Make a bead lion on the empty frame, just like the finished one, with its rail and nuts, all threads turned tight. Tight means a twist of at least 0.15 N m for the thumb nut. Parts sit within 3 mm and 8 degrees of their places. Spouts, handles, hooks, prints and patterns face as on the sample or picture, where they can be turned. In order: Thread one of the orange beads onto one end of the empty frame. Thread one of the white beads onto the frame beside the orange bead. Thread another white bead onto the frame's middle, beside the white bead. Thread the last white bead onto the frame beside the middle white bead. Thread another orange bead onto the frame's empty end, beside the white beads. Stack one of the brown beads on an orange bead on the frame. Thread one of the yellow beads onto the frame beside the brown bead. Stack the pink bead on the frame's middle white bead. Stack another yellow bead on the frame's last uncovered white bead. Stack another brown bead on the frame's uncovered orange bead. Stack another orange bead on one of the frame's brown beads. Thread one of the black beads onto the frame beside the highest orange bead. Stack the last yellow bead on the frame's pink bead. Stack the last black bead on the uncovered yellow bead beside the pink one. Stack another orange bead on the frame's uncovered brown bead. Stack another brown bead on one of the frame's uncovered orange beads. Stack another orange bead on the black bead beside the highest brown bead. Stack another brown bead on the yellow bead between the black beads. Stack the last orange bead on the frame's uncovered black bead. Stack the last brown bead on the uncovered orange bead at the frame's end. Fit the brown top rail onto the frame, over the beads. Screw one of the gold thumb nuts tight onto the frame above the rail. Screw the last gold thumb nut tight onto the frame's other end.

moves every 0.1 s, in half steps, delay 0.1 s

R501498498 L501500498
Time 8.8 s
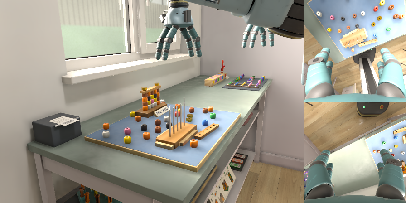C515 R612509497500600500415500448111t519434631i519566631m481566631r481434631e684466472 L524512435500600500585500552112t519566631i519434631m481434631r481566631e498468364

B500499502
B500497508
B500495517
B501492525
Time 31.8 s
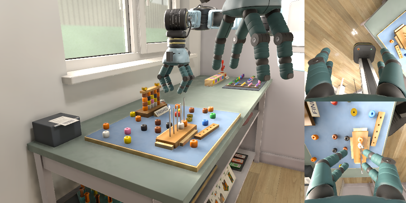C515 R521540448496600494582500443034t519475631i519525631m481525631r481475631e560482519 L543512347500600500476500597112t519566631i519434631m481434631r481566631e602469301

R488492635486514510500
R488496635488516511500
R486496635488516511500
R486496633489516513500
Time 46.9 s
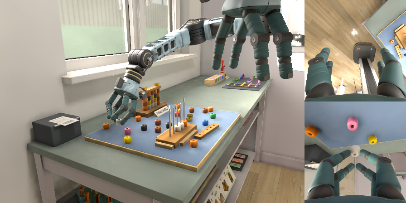C515 R474561432461583459573501432017t518484630i519517631m481509628r481491628e549494505 L543512347500600500476500597112t519566631i519434631m481434631r481566631e602469301

R627440479500484498500
R627438479500482498500
R622442478500482498500
R616448479500484498500
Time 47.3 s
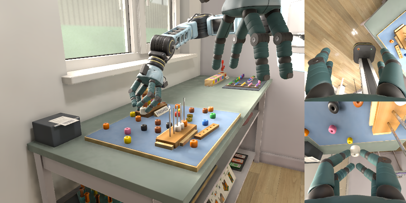C515 R498549428465583456580501440017t518484630i519517631m481509628r481491628e558488517 L543512347500600500476500597112t519566631i519434631m481434631r481566631e602469301

R601464483500486498500
R579478486500488498500e516492515
R555490490e508494506
R537496493500494498500e505494505
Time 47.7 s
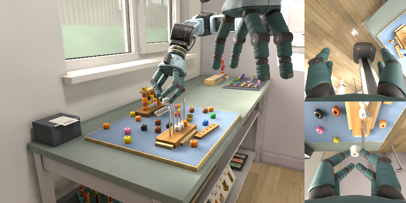C515 R514543425469583453584500446017t518484630i519517631m481509628r481491628e561487521 L543512347500600500477500597112t519566631i519434631m481434631r481566631e602469301

R522498497
hold
hold
hold
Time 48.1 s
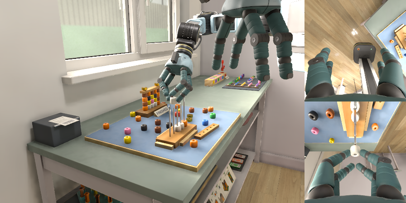C515 R517543425470583452585500447017t518484630i519517631m481509628r481491628e562486522 L543512347500600500476500597112t519566631i519434631m481434631r481566631e602469301

hold
R502510500
R501520498
R502528500
R502530500502500500500
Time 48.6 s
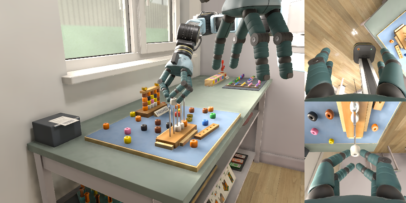C515 R518544425471583452585500447017t518484630i519517631m481509628r481491628e561487521 L543512347500600500477500597112t519566631i519434631m481434631r481566631e602469301

R501534498511500495500
R499538496520500489500
R499546494531500482500
R498554492535500477500
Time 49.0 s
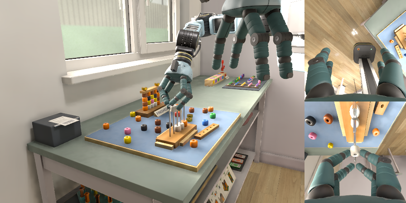C515 R517551424474587458585500447017t518484630i519517631m481509628r481491628e557488516 L543512347500600500476500597112t519566631i519434631m481434631r481566631e602469301

R498560492539500476500
R498560492541500475500
R499554494537500476500
R499546494532500480500t500503499i500494498e460502423
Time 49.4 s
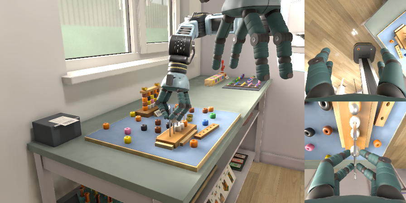C515 R517560424486596477585500447017t518484630i519517631m481509628r481491628e550488506 L542512347500600500477500597112t519566631i519434631m481434631r481566631e602469301

R501536496523500486500t500501500i500498499e472500439
R501524498517500492500t500499500i500501500m500501500r500499500e483504457
R502514500509500496500t500497500i500504500m500503500r500496500
Rt500495500i500505500m500506500r500494500
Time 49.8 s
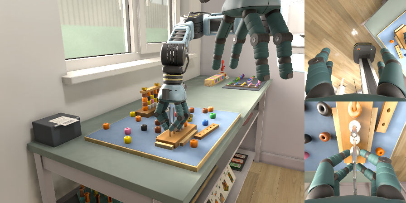C515 R517568423496600493585500448019t518483631i519518631m481509628r481491628e545489496 L542512347500600500477500597112t519566631i519434631m481434631r481566631e602469301

Rt500492500i500507500m500512502r500488502
Rt500494500m500512502r500489502
Rt500497500m500510502r500490502
Ri500501500
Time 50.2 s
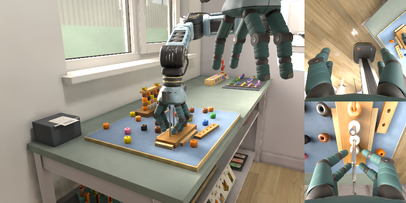C515 R517568423497600494585500448032t518475631i519524631m481518630r481481630e544489494 L543512347500600500476500597112t519566631i519434631m481434631r481566631e602469301

R500486502
R500464502m500502500
R501430504
R500398506500502500500
